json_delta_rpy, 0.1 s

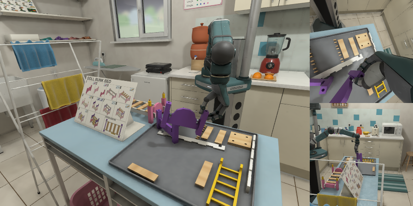R 465 465 177, 54 -27 -80, -72 35 -60, 19, tips 16 29 124, 21 62 125, 5 63 125. Base. Camera 850 930 462, -32 -87 -37, -93 36 -4

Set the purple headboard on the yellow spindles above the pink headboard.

{"arm": {"position": {"x": 1.2, "y": 0.3, "z": 1.7}, "rotation": {"roll": 0.1, "pitch": -0.1, "yaw": -4.0}, "grip": 0.04}}
